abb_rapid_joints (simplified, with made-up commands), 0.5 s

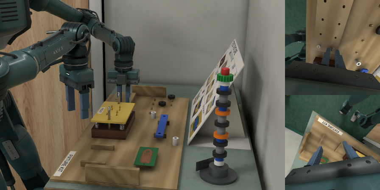R joints 56 45 -68 125 69 -100 29, 347 -157 157, 0 0 -100, -70 72 0, 66. L joints 46 51 -69 106 61 -84 -38, 404 232 52, 0 0 -100, 100 0 0, 16. Torso joints 449. Base. Camera 669 -1205 557, -13 94 -31, 99 14 1
T_ROB_R: MoveAbsJ [55.7,45.4,-68.3,125.2,68.6,-99.9,29.1], v10, fine, tool0;
T_ROB_R: g_MoveTo 65.8;
T_ROB_L: MoveAbsJ [46.3,50.5,-69.2,106.1,60.7,-83.6,-38.1], v10, fine, tool0;
T_ROB_L: g_MoveTo 16.3;
Set_torso [449.4];
Set_base [0.0,0.0,0.0];

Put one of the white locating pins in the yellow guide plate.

T_ROB_L: MoveAbsJ [46.0,51.0,-69.0,106.4,60.4,-83.0,-38.1], v10, fine, tool0;
T_ROB_L: g_MoveTo 2.0;
Set_base [-0.1,0.2,0.0];
